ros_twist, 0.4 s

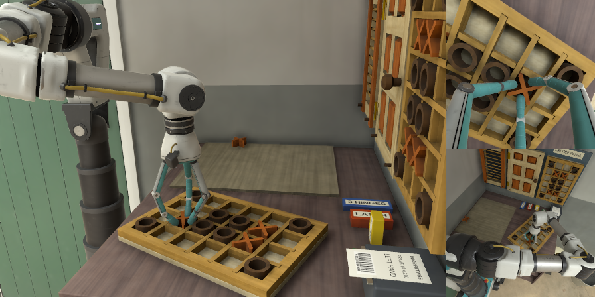R 389 -373 38, -2 2 -100, -88 47 3, 24, tips 0 -14 198, 19 11 199, -18 10 199. Base. Camera 600 -1120 458, -15 93 -32, 99 14 -4

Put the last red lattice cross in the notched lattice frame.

twist: {linear: {x: 0.008, y: 0.086, z: 0.114}, angular: {x: 0.00, y: 0.00, z: -0.15}}
gripper: {position: 0.036}
thumb: {thumb_x: 0.000, thumb_y: -0.018, thumb_z: 0.002}
index: {index_x: 0.001, index_y: 0.000, index_z: -0.001}
middle: {middle_x: -0.001, middle_y: 0.001, middle_z: 0.002}
cmd_vel: {linear: {x: 0.000, y: 0.000}, angular: {z: 0.000}}
